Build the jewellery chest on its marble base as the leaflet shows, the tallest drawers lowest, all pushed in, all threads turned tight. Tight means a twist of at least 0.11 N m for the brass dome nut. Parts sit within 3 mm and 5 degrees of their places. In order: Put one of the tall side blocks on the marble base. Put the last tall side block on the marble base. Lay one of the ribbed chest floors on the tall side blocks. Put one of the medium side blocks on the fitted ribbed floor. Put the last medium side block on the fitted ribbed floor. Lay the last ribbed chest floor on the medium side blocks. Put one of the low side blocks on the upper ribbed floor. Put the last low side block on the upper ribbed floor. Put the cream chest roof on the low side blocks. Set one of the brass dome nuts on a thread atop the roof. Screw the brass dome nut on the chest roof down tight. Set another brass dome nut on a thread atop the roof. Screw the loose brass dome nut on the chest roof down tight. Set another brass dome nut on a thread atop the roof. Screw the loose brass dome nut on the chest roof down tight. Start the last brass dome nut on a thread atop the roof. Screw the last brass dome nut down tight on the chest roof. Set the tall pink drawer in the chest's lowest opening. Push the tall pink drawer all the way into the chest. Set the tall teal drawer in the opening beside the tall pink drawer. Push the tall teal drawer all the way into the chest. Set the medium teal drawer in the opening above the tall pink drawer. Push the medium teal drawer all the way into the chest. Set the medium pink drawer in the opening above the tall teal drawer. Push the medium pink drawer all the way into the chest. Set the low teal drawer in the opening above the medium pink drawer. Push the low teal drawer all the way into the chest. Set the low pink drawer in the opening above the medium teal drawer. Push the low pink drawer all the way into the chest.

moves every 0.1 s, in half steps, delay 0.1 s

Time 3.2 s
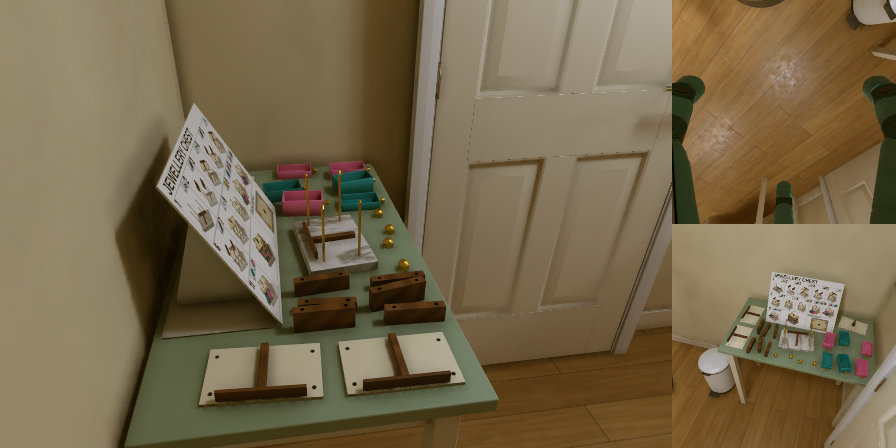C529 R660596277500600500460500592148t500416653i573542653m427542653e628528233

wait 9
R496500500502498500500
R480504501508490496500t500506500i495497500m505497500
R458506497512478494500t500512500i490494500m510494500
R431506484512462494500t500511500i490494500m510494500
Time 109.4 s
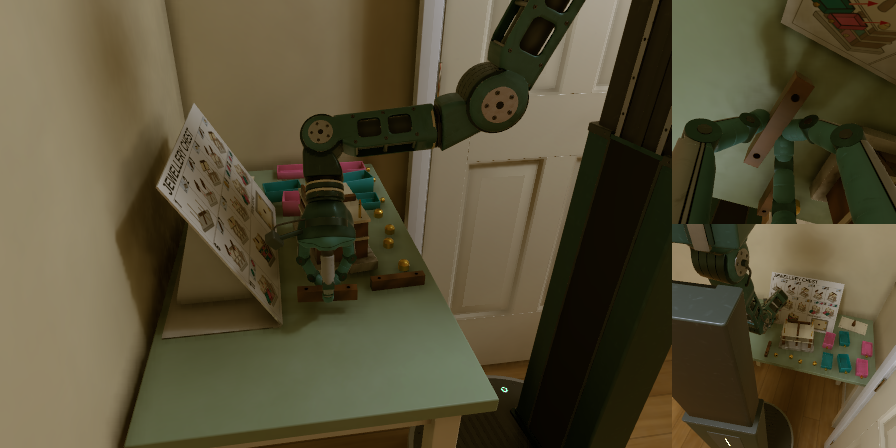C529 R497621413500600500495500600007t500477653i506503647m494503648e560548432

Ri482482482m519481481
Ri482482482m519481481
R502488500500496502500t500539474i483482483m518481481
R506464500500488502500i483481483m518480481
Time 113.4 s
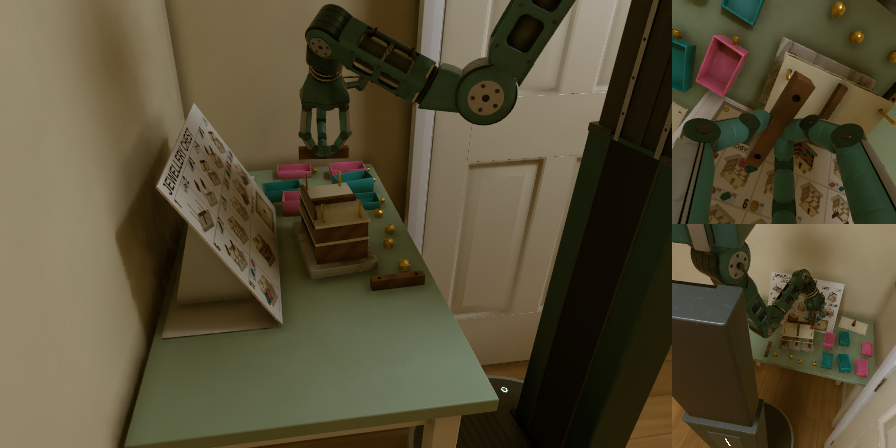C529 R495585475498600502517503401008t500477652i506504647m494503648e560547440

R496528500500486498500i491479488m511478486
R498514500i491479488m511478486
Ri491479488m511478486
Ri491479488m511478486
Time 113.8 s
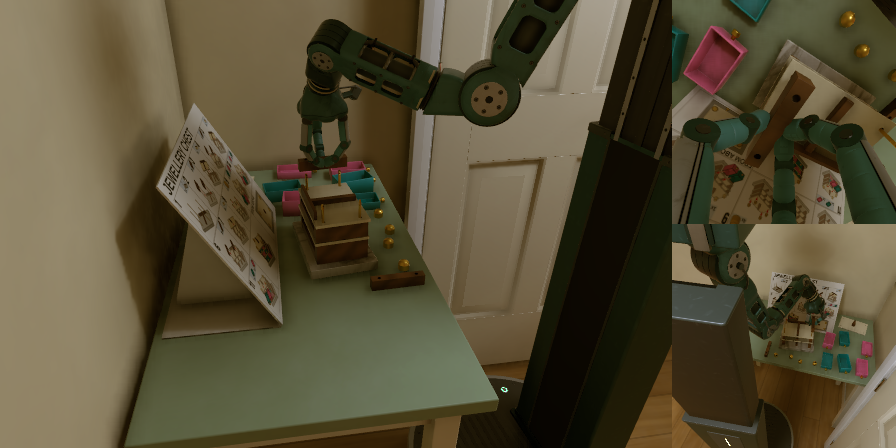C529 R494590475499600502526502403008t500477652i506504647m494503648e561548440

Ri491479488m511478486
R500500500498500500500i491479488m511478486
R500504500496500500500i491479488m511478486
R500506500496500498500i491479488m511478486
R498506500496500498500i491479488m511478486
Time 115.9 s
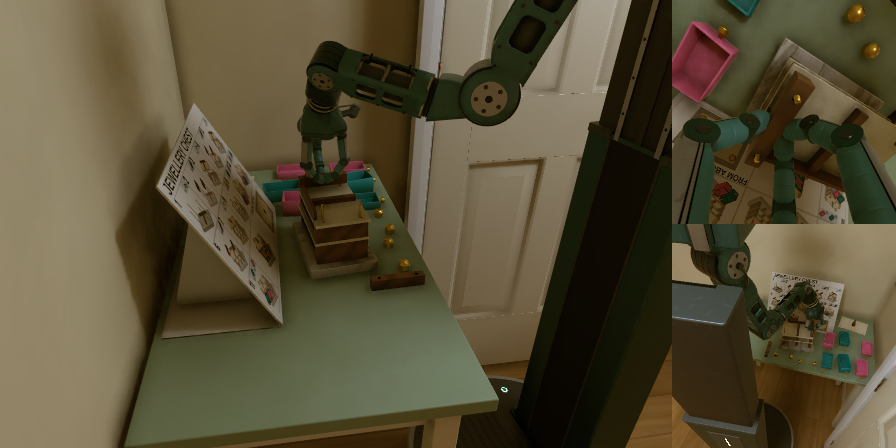C529 R494599475500600498526498403008t500477652i506504647m494503648e562548441

R500508500i491479488m511478486
Ri491479488m511478486
Ri491479488m511478486
Ri491479488m511478486
Ri491479488m511478486
Rt500523489i493491495m507490494
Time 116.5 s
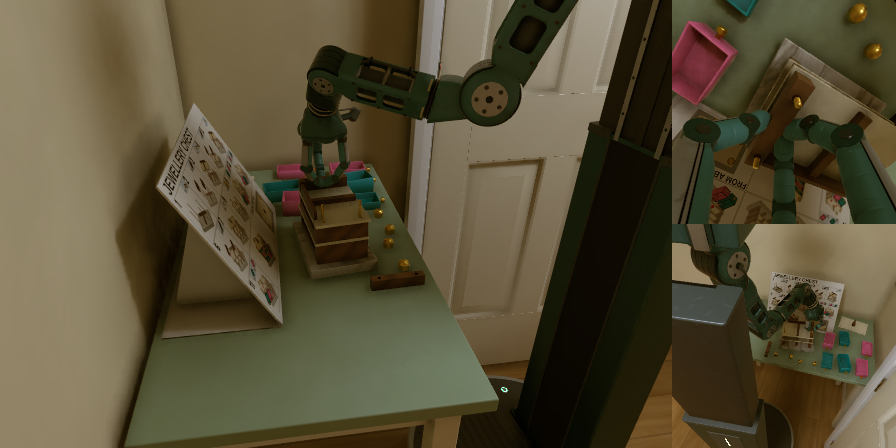C529 R494601475500600498526498403008t500477652i506504647m494503648e562548441

Rt500499500i499500500m501500500
Ri501500500m499500500
Rt500499500i502501500m498501500
Rt500500499
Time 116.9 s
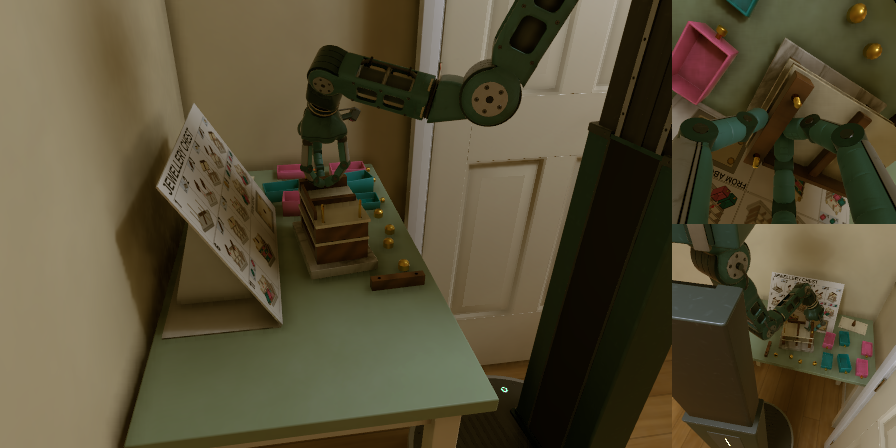C529 R494601475500600498526498403012t500474653i507504648m493504649e562548441

Rt500499499i502501500m498501500
Rt500498499i503502500m497502500
hold
Rm499501500
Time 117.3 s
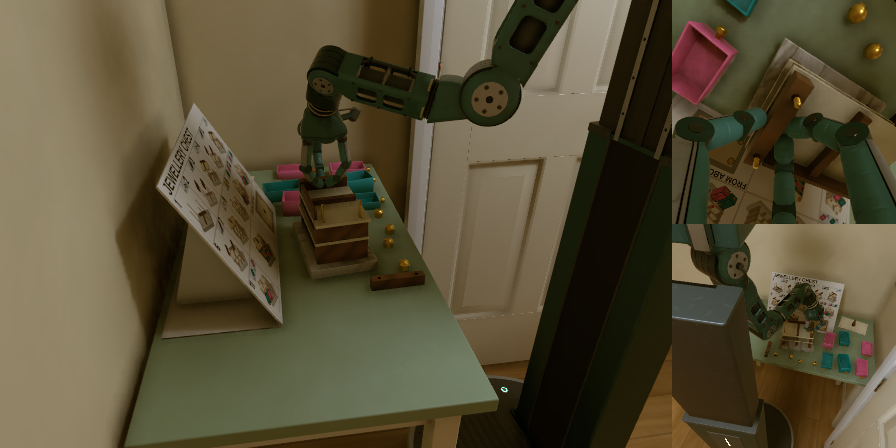C529 R494601475500600498526498403017t500473652i510506648m490506648e562548441

Rt500501500i506504502m493504502
R500488500t500502500i508505503m491505503
R500466500t500503500i508505503m491505503
R504444494t500498501i509505503m491505503
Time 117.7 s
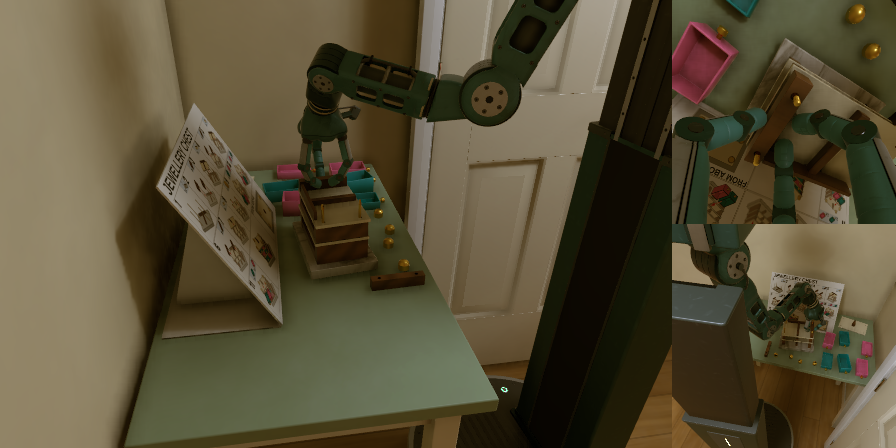C529 R494599475500600498526498403027t500473652i516509650m483510651e562548441

R511428484i507504502
R529436469500502500500m495503500
R552464448t500499500m497501500
R570492436500502498500
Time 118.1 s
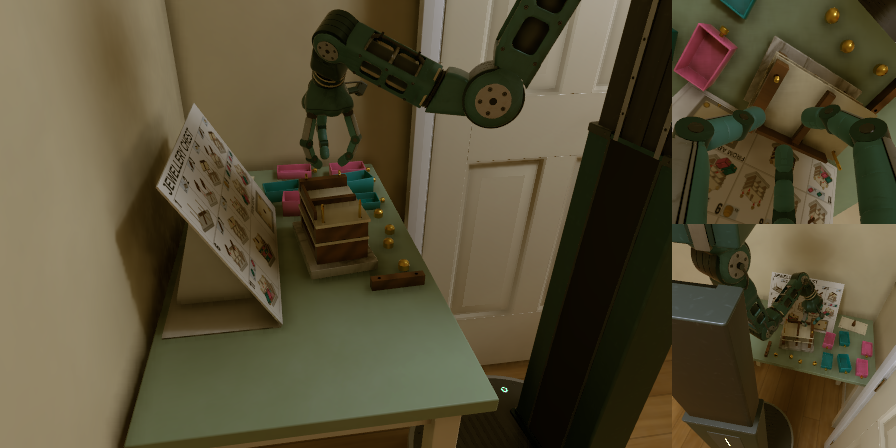C529 R497587472500600499525499403039t500471653i523514652m477514653e563548440

R580508437500502498500
R582516443
R584520447500502500500
R582526449500504500500
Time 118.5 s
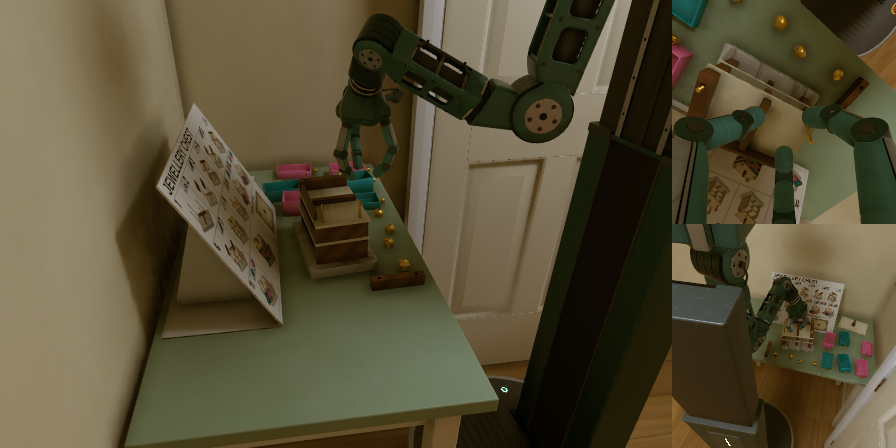C529 R515588457500600499524499403040t500471653i524514652m475514652e579552434

R576534445
R550544436500504498500
R517552427500504498500
R493558422500504500500
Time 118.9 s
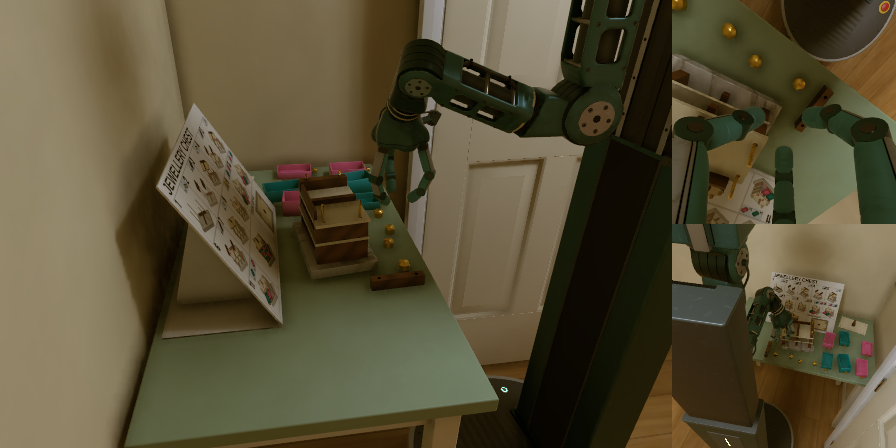C529 R529596444500600500521500402040t500471653i524514652m475514652e596553433

R489562422498504500500
R498566432498504500500
R510568448
R513560468
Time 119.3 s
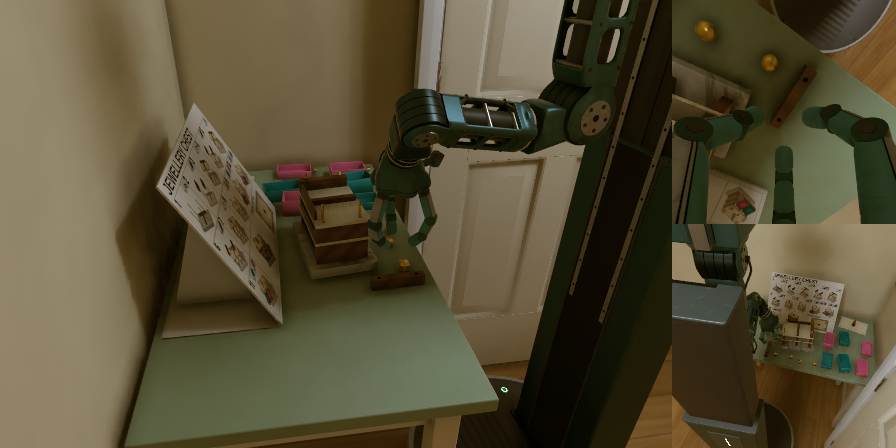C529 R527609429500600501519501402040t500471653i524514652m475514652e593553433

R509548484
R502530494
hold
hold
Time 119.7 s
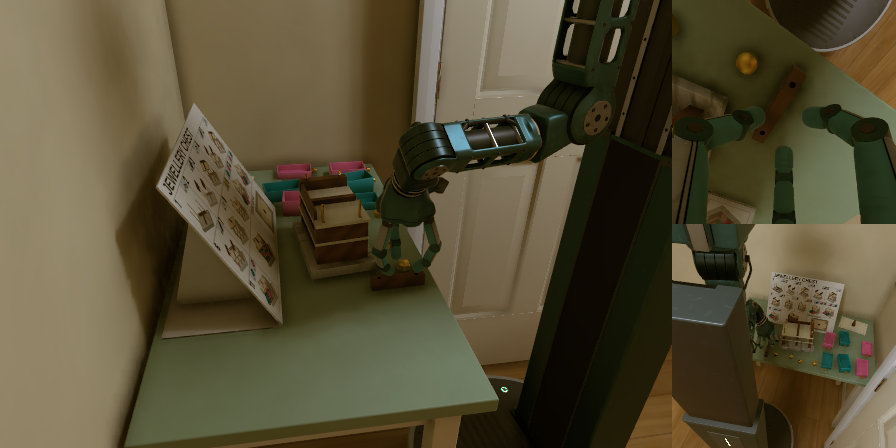C529 R529618426500600500518500402040t500471653i524514652m475514652e593553433

hold
hold
R502522502
R500544502
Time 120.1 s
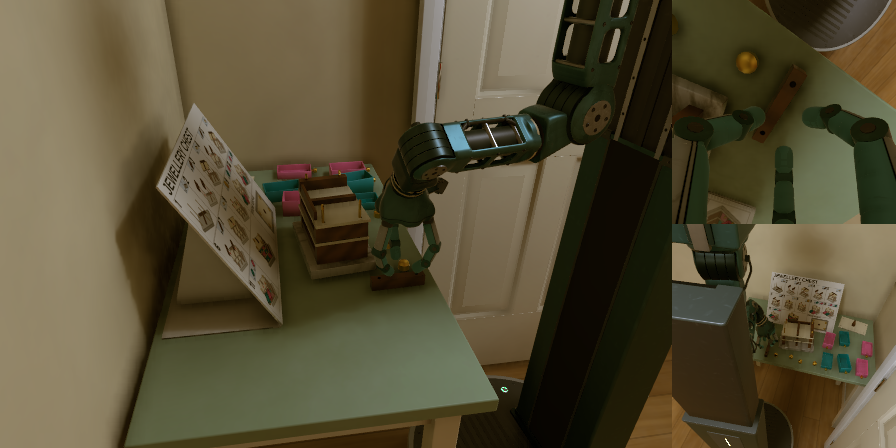C529 R529618426500600500519500402040t500471653i524514652m475514652e593553433

R498548500
R498540500
R500524500
hold
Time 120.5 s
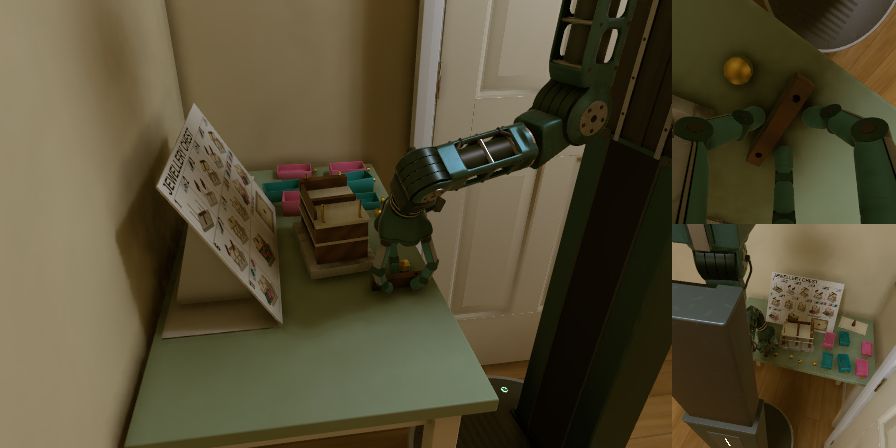C529 R529628426500600500518500402040t500471653i524514652m475514652e592553433

hold
Rt500503500i498499500m502499500
Rt500505500i496498500m504498500
Rt500505500
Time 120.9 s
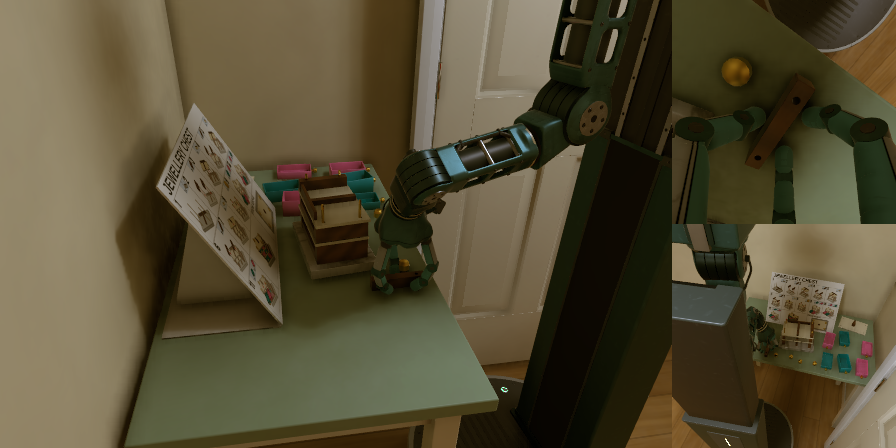C529 R529628426500600500519500402038t500473653i524514652m476514652e592553433

Rt500505500i496498500m504498500
Rt500505500i496498500m504498500
Rt500505500i496498500m504498500
Rt500505500i496498500m504497500
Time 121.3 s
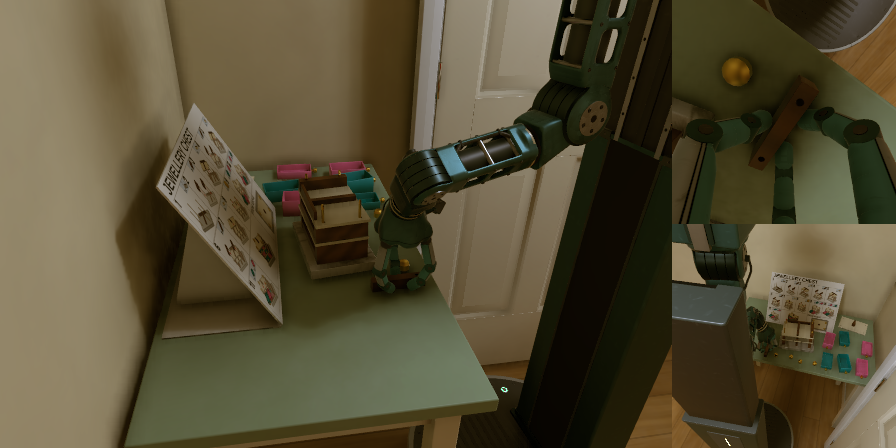C529 R529628426500600500519500402027t500479653i519511652m481511653e592553433

Rt500501500i498499500m505497500
Ri500500499m505497500
Rt500500499m506497499
Rt500508497i492495497m508495496
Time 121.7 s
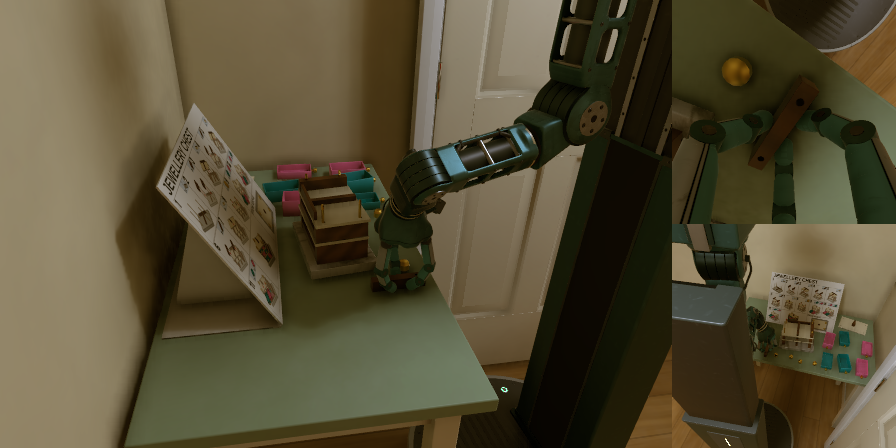C529 R529628426500600500519500402023t500479653i518510652m484509653e592553433

Rt500522489i476486486m523487485
Rt500533480i465480473m533481472
Rt500537476i467481471m534480469
R500496500t500538476i474484477m527483475
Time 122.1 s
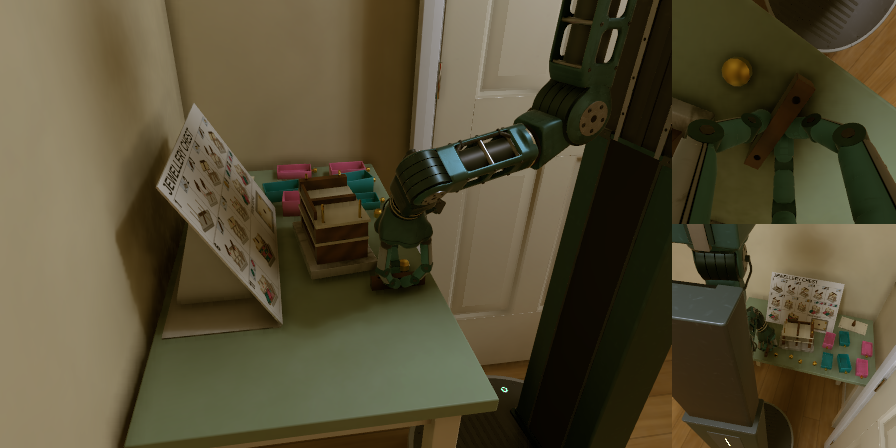C529 R529628426500600500518500402008t500477654i506504647m494504648e592553433

R500484500t500539475i478486481m523485479
R500470500i479485481m523484479
R500468500i479485481m522484479
R500474500i479484482m522483480
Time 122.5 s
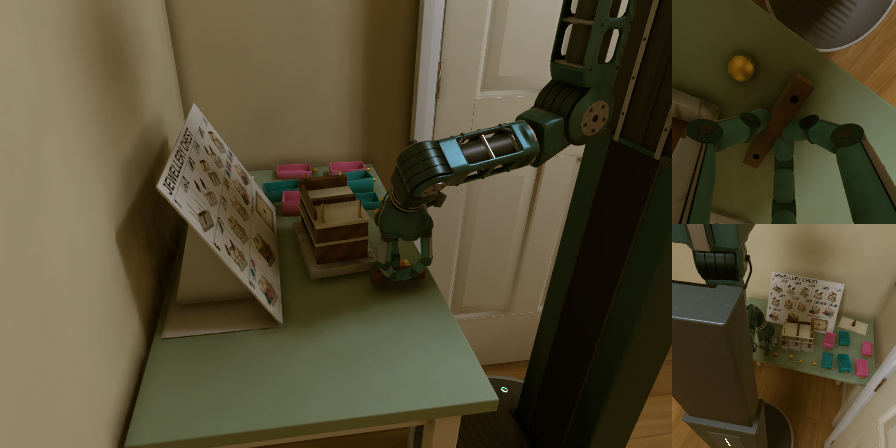C529 R529624426500600500518500402007t500477654i506503647m494503648e592553433

R500484500i480483482m521482480
Rt500540474i480483482m521482480
Ri481482481m520481480
Ri481482481m520481480
R500496500t500540473i482482482m519480480
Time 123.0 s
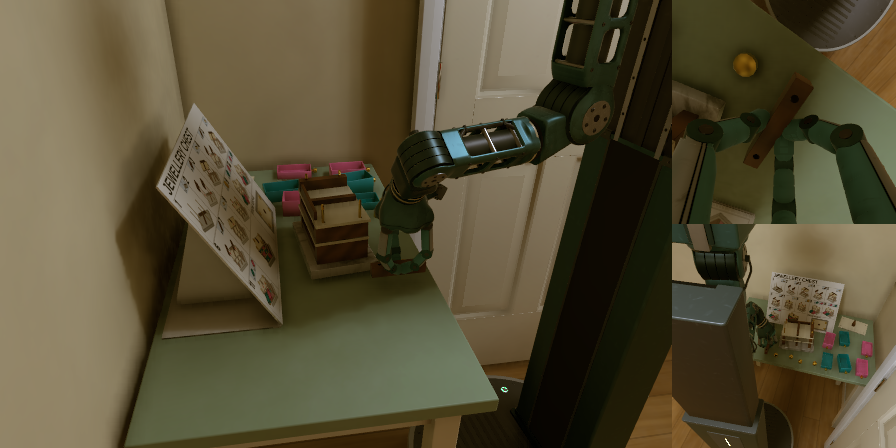C529 R529621426500600500518500402007t500477654i506503647m494503648e593553433

R498478500i482481482m519480481
R496454500i483481483m518480481
R486430502i483481483m517480482
R474416505502498498500t500541472i484481483m517479482
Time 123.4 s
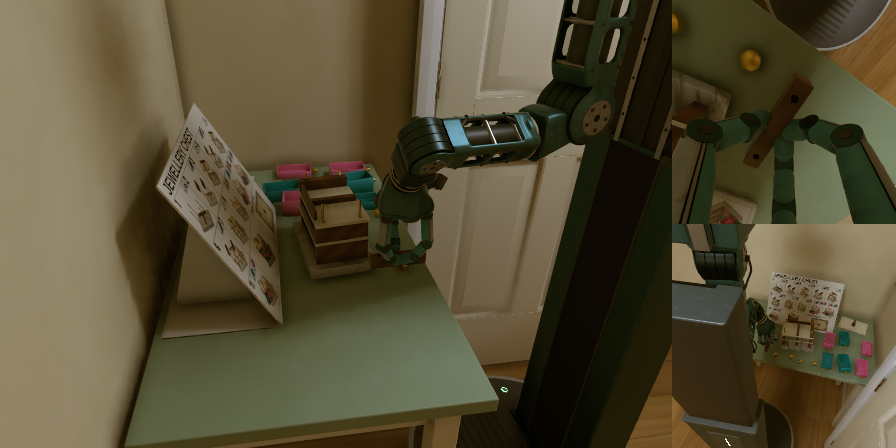C529 R528614426500600500519500402007t500477654i506503647m494503648e593553433

R458412511502496498500i484481483m516479482
R447416518502496500500i485480484m516479483
R437426530502494500500i486480484m515479483
R431438540502494500500i486480485m515479484
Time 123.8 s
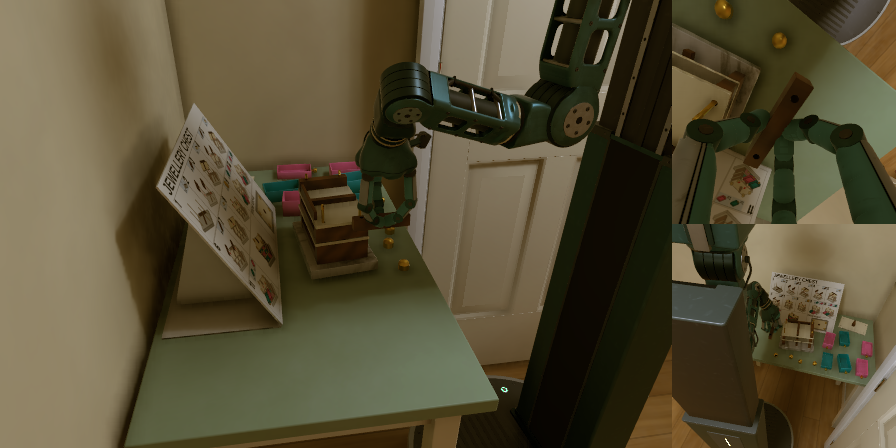C529 R519596429500600501521501402007t500477654i506503647m494503648e586553431

R432454546502494500500t500541471i487480485m514478484
R440470546502494500500i487480485m513478484
R459496535i488480486m513478485
R479514519i488479486m512478485
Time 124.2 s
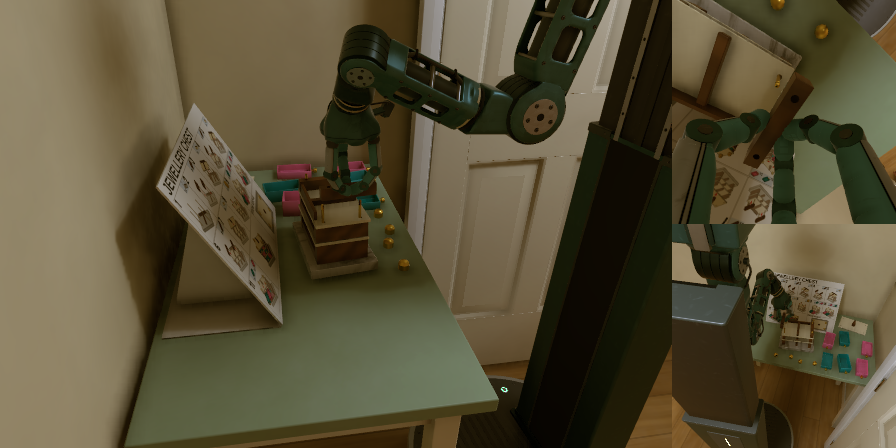C529 R505588439500600502525502403007t500477653i506503647m494503648e573551430

R494516508i489479487m512478486
R498506500t500542471i490479487m512478486
Ri490478487m511478486
Rt500542470i490478487m511478486
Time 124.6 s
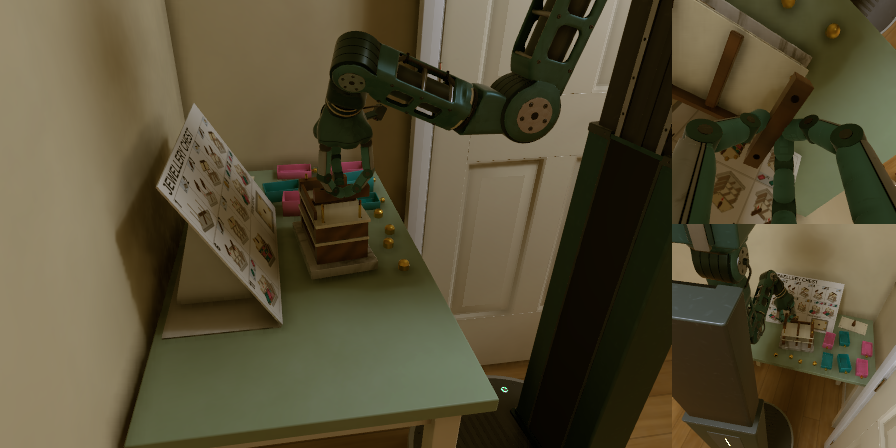C529 R504590440500600502525502403007t500477653i506503647m494503648e571551430

Ri490478487m511478486
R500502500i490478487m511478486
R500506500i491478487m511478486
R500508500i491478488m511478487
R500508500i491478488m511478487
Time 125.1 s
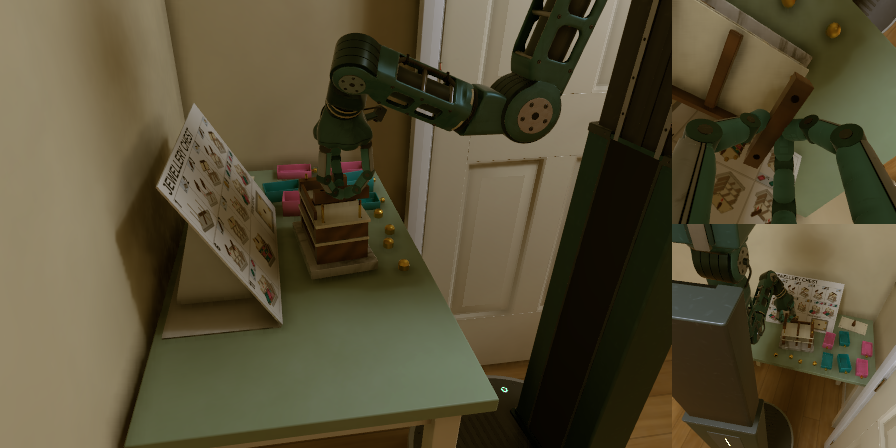C529 R504591440500600502525502403007t500477653i506503647m494503648e571551430

R500508500i491478488m511478487
R502510500i490478487m511478486
R502512500i490478487m512478486
R500512500i490478487m511478486
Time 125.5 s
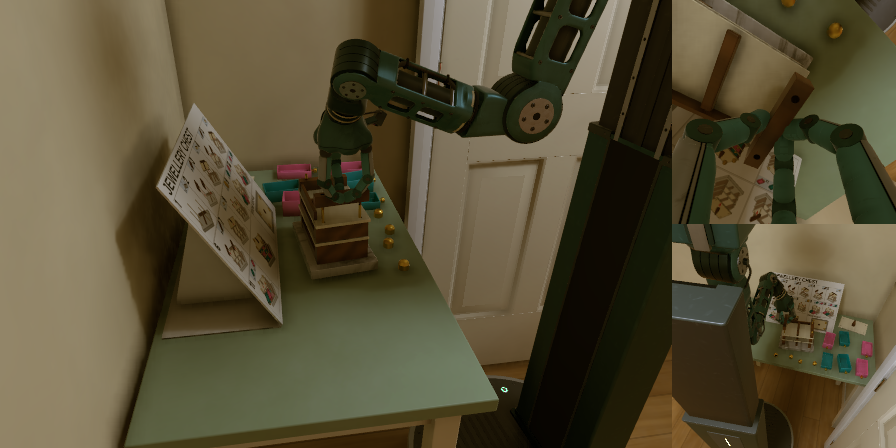C529 R504593440500600502525502403008t500477653i506504648m494503648e572551430

R500510500i491478487m511478486
R500510500i491478487m511478486
R500512500i491478487m511478486
R500510500i490478487m511478486
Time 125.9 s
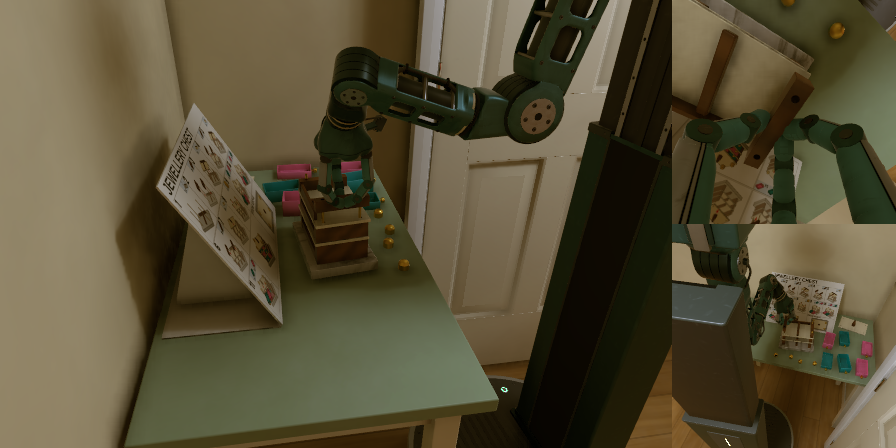C529 R504595440500600502525502403008t500477653i506504648m494503648e572551430

R500510500i490478487m512478486
R500510500i490478487m512478486
R500510500i491478487m512478486
R500510500i490478487m512478486
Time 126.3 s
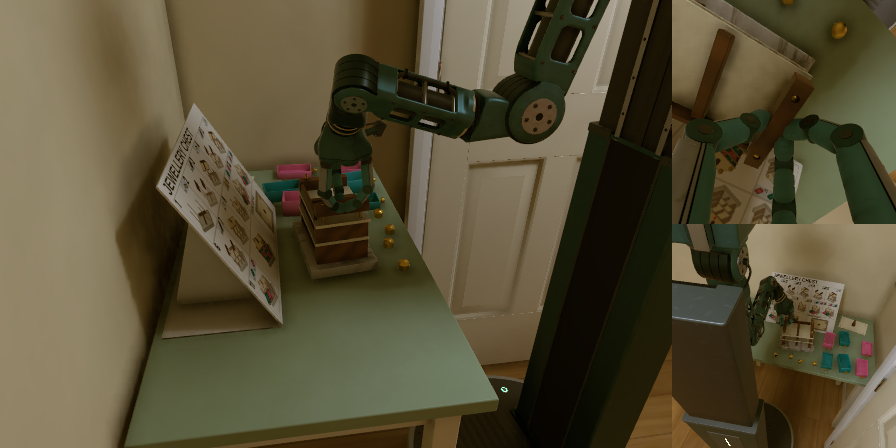C529 R504598440500600502525502403008t500477653i506504648m494503648e573551430

R500512500i490478487m512478486
R500512500i490478487m512478486
R500510500i491478487m512478486
R500510500i491478487m512478486
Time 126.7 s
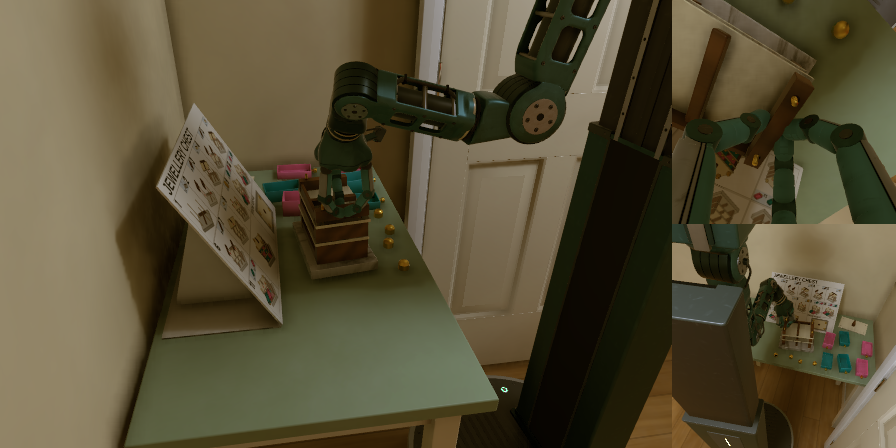C529 R504600440500600502525502403008t500477653i506504648m494503648e573552430

Ri490478487m512478486
R500502500i490478487m512478486
Ri491478487m512478486
Ri491478487m512478486
Rt500534479i490485490m512486489
Rt500512495i497495498m503494497
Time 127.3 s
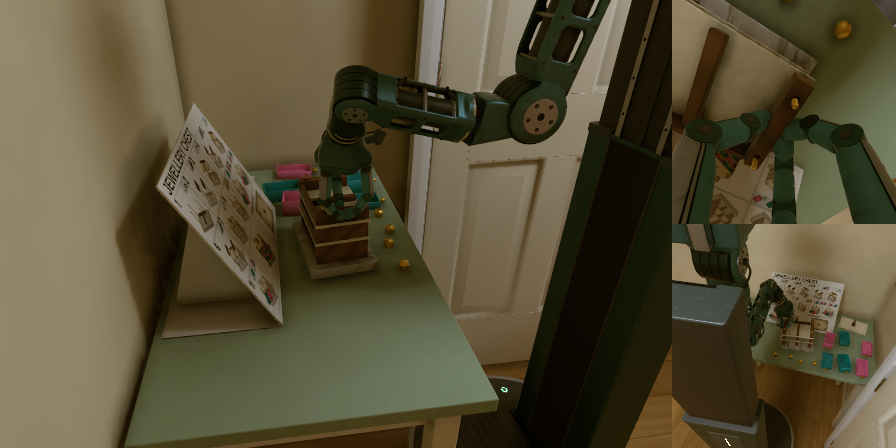C529 R504601440500600502525502403008t500477653i506504648m494503648e573552430

Rt500499500i501500500m499500500
Rt500499500i501501500m499501500
Rt500499500i502501500m498501500
Rt500499499i502501500m498501500
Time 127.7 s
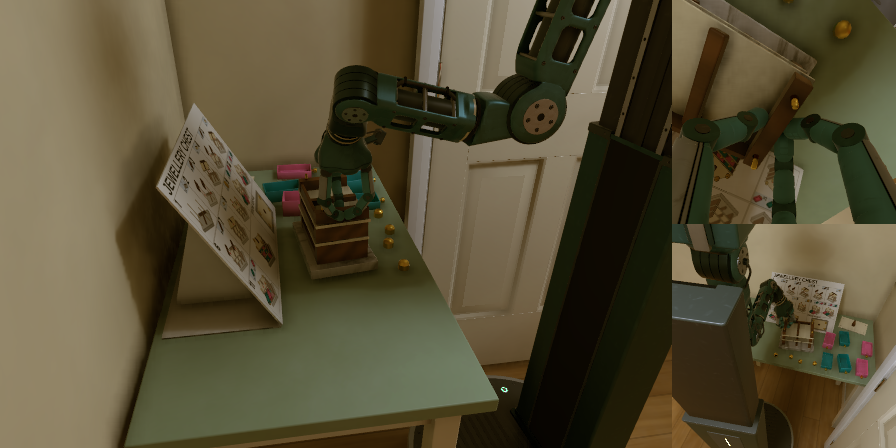C529 R504601440500600502525502403012t500474654i508504648m492504649e573552430

Rt500497499i507504501m493504501
Ri512507503m488507503
hold
Rt500502500i507504503
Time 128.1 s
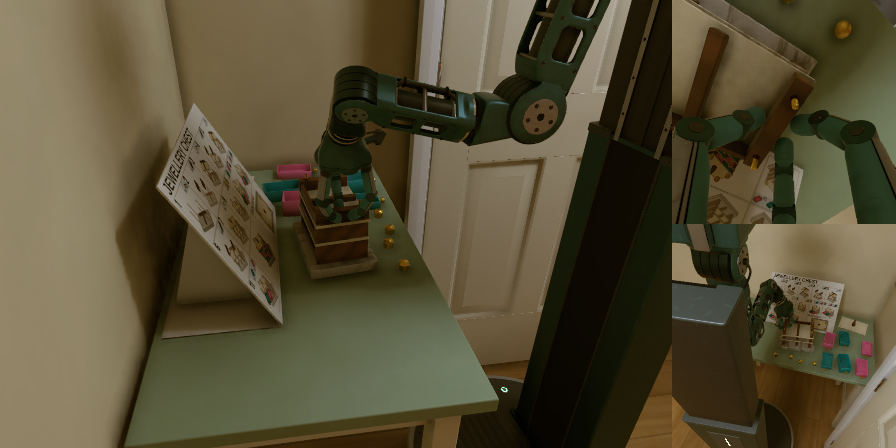C529 R504601440500600502525502403027t500472653i516509650m484509650e573552430

R500496500t500504500m496502501
R500476500m498501501
R498452500500498500500t500500499i502501501m497502501
R488430498498496500500t500499500
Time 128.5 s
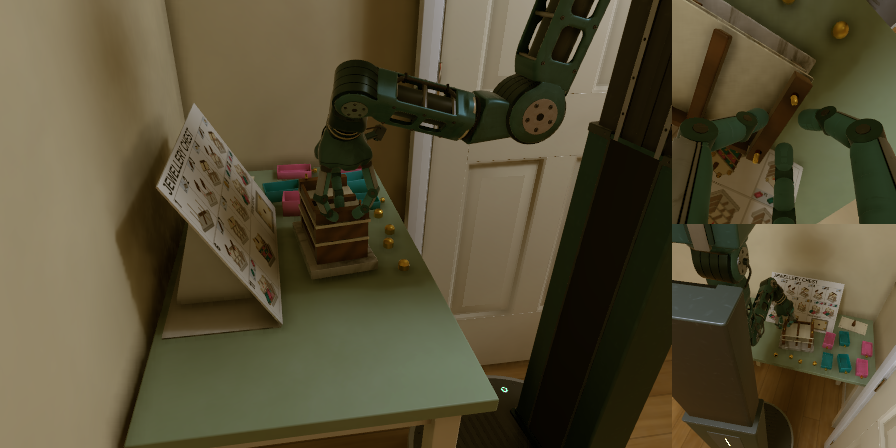C529 R504599440500600502525502403032t500475653i521512652m479512652e573552430

R478416493498492500500i502501500
R460414487500482500500
R443416482500474500500
R431424480500470500500
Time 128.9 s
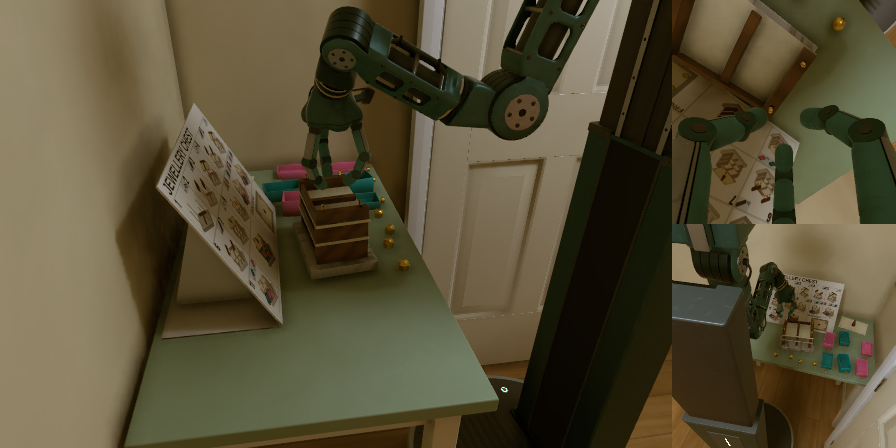C529 R498580438499600501535502406036t500474653i522513652m477513652e566550429

R427428477498470500500
R427430476498468498500
R429428474498468500500
R437432476500472500500
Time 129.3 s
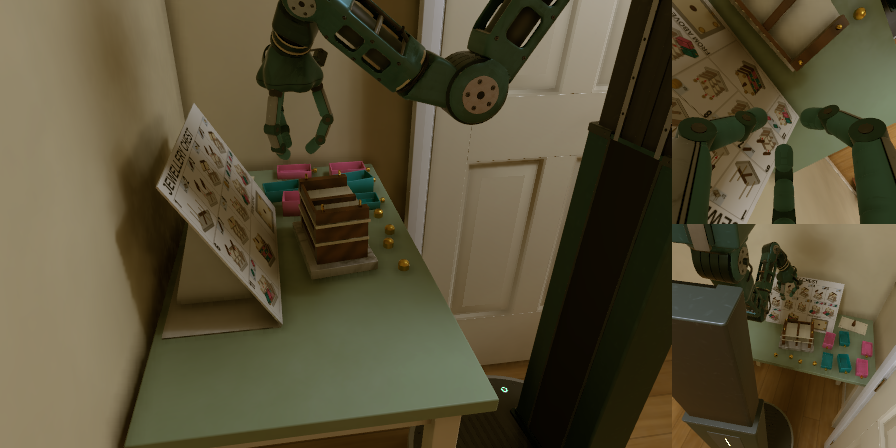C529 R482565433500600500555500417036t500474653i523513652m477513652e549543427

R445440478500476500500
R461468483498482500500
R476496489498488502500
R490506496
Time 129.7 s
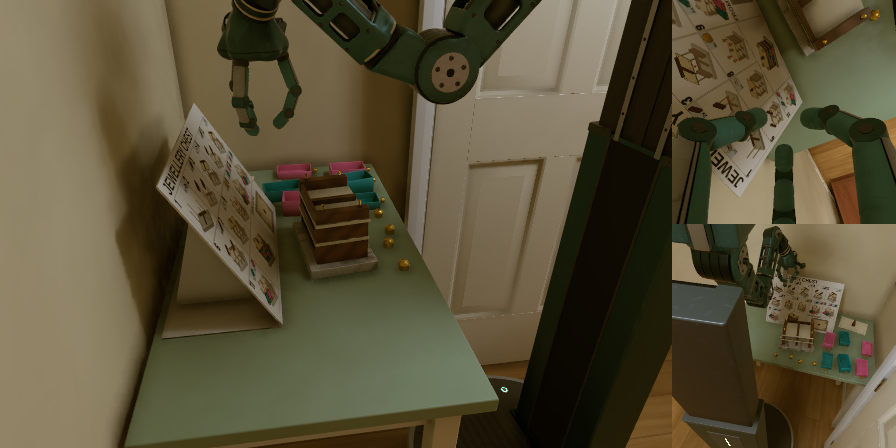C529 R472555429501600500568499427036t500474653i523513652m477513652e538534424

hold
hold
hold
B501500495
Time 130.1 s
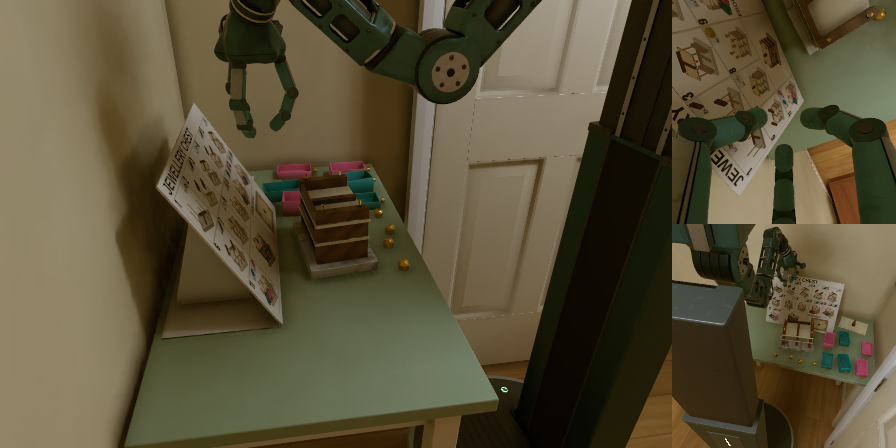C529 R471556429500600500569500428036t500474653i523513652m477513652e538534424

B503500486
B506500474
B508500463
B510500454
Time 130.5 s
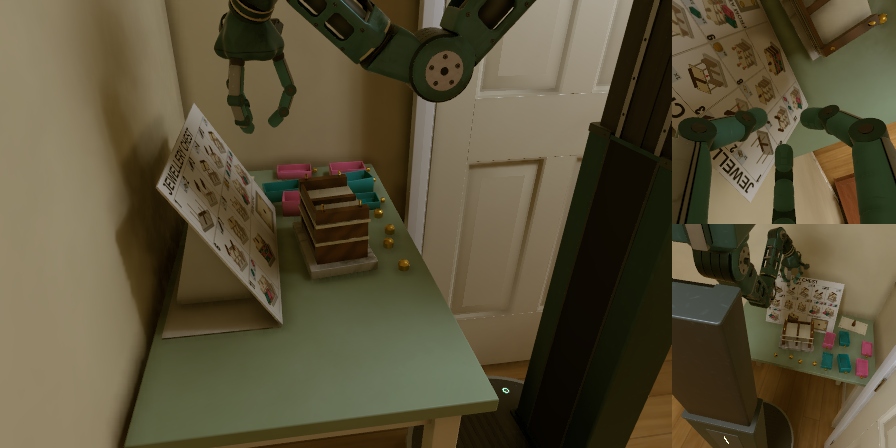C529 R470555433500600500566500425036t500474653i523513652m477513652e536534427

R498502504 B512499446
B514499438
R500500502 B516499432
B517499428
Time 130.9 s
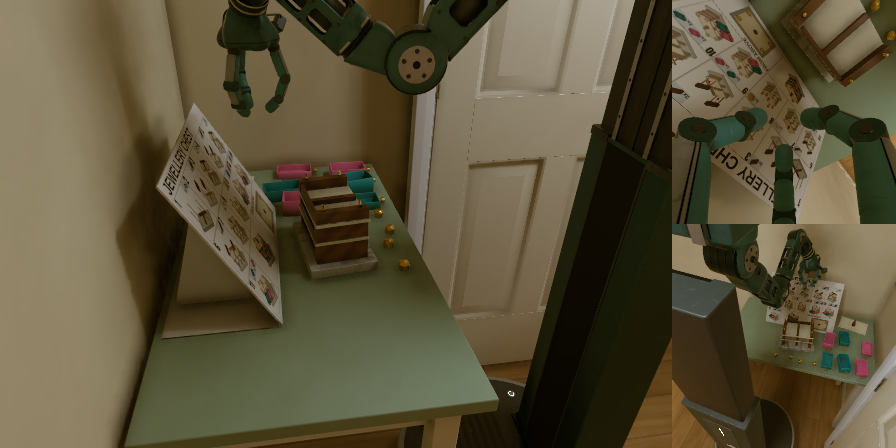C529 R466556459500600500552500414036t500474653i523513652m477513652e530534438

B517499423
R500500502 B518499420
B518499419
B518498418
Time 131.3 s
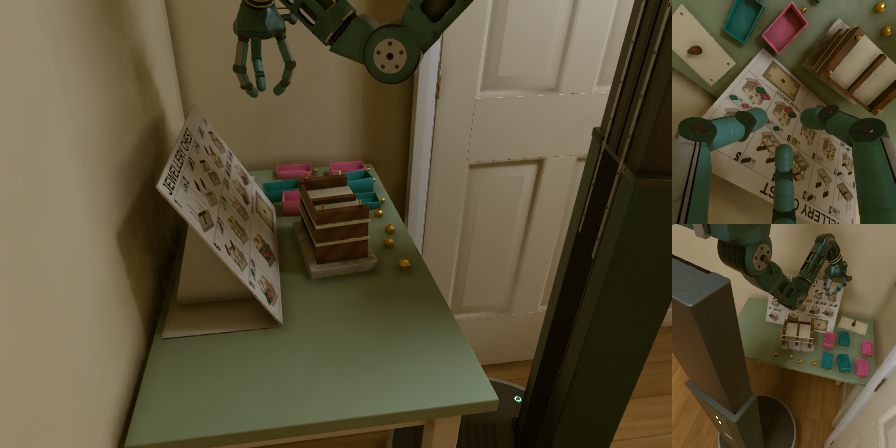C529 R467556490500600500531500405036t500474653i523513652m477513652e525534455

B518498419
B518499424
B516499429
B515499433
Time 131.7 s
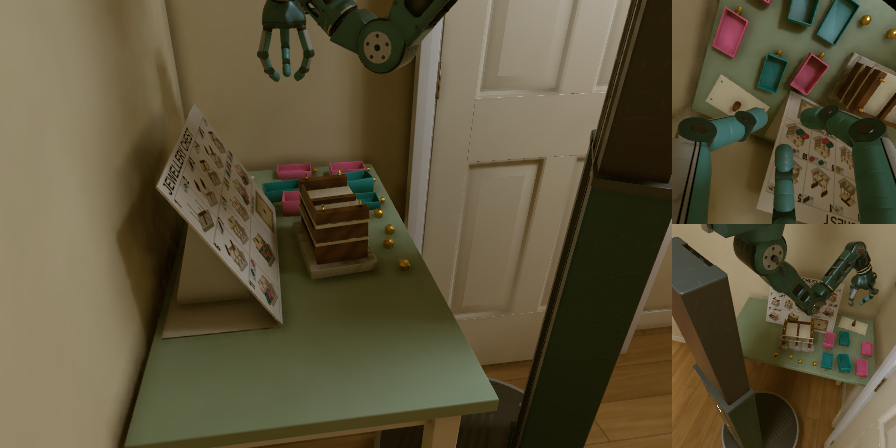C529 R476556521500600500508500400036t500474653i523513652m477513652e524534474

B514499439
B512499448
R500500498 B509499457
B507499467
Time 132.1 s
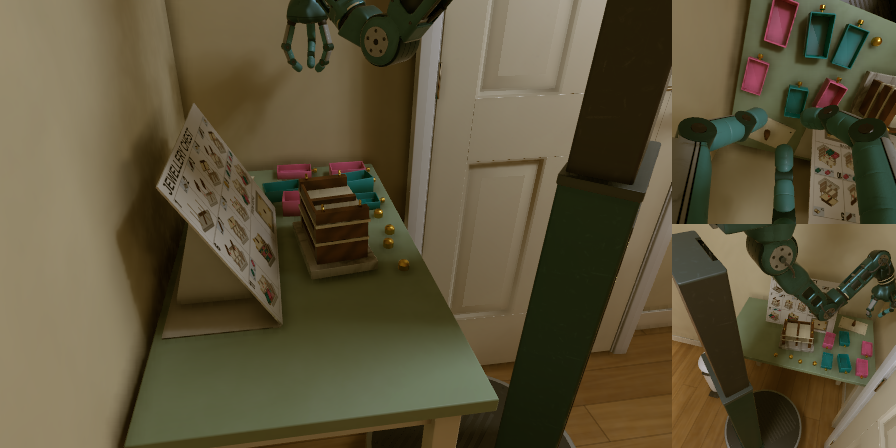C529 R487556543500600500490500400036t500474653i523513652m477513652e527534488

B505499477
R498498498 B503500487
R498498498
R498498498
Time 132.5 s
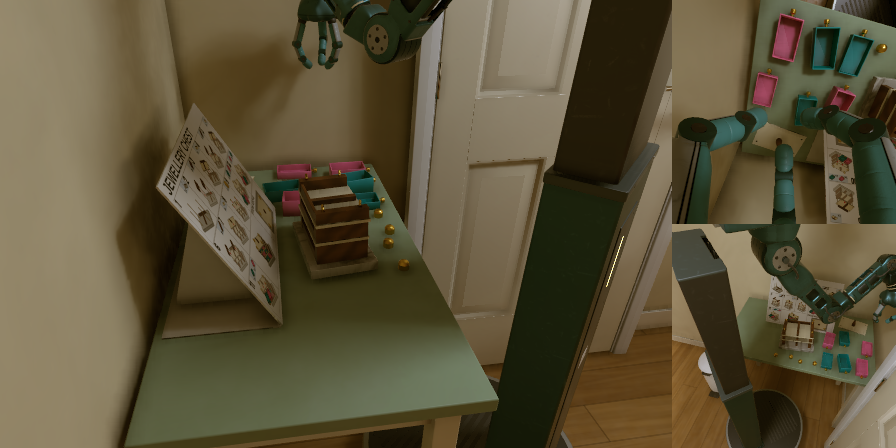C529 R491556549499600500484500401036t500474653i523513652m477513652e528534493

hold
hold
hold
hold
R500504500
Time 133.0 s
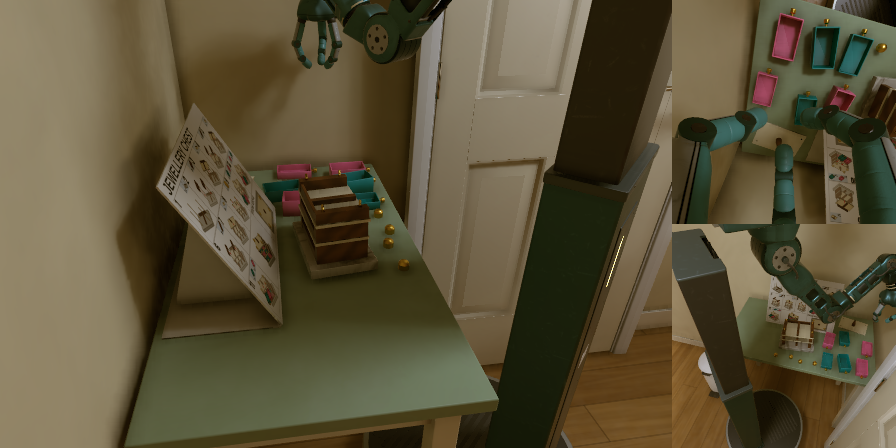C529 R491556549500600500484500401036t500474653i523513652m477513652e528534493

R500514500e500514500
R500526500e500528500
R500536500e500538502
R500542500e500542500
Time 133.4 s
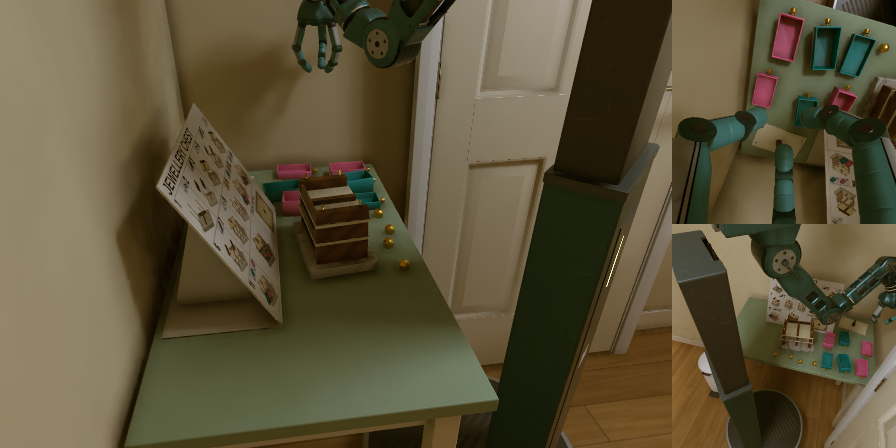C529 R491559549500600500484500401036t500474653i523513652m477513652e528537493

R500552500e502546498
R500554500e504546496
R500544500e502542498
R500538500e500540500
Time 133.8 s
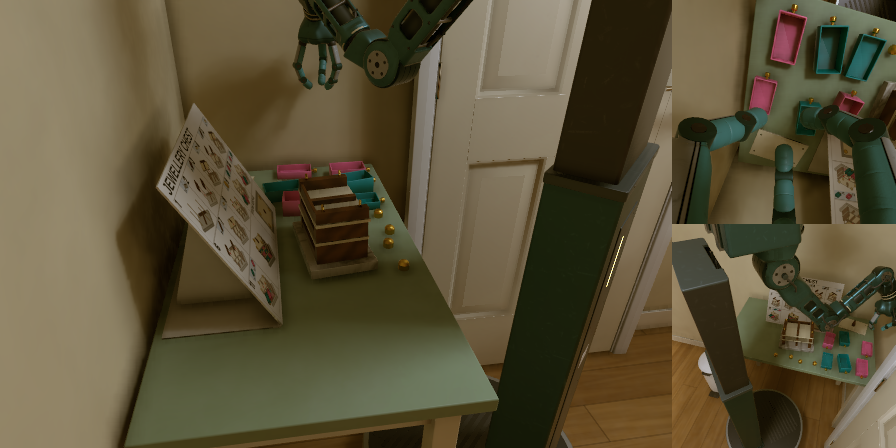C529 R491569549500600500484500401036t500474653i523513652m477513652e529547493

R500540500e500542500
R500544500e500544500
R500544500e500544500
R500540500e500542500
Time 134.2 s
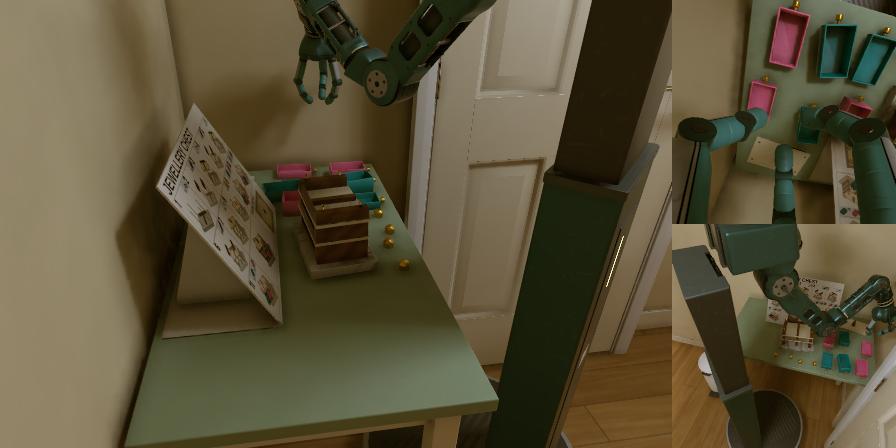C529 R491578549500600500484500401036t500474653i523513652m477513652e529556493

R500540498e500542500
R500542498e500542500
R500540500e500542500
R500540500e500540502
